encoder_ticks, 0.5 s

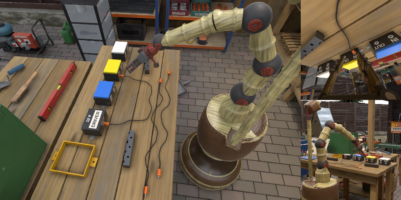R joints -9 -6 29 100 2 18 14, 673 100 999, 62 10 -77, 5 98 17, 46. Torso joints 57. Base. Camera 154 783 1776, 31 -52 -80, -88 -48 -2
1949,1981,2373,3182,2066,2256,2205,46,57,0,0,2048

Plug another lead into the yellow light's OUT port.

1958,1886,2391,3286,2062,2210,2442,46,57,0,0,2048
